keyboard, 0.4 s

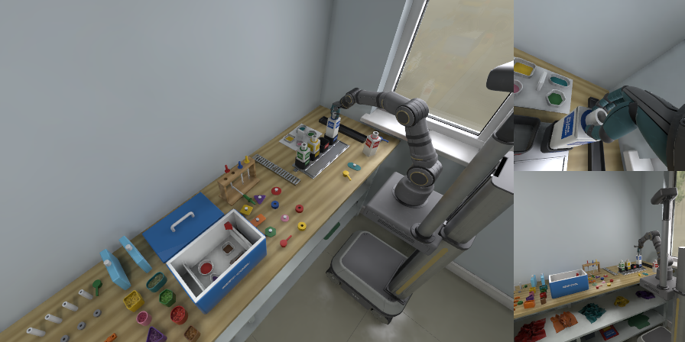R 385 866 1188, -3 100 2, -21 -2 98, 22, tips 13 22 104, 20 57 106, 5 56 104. Base. Camera 1059, -5 74 67, 100 6 0

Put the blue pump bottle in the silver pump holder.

> f37 x15
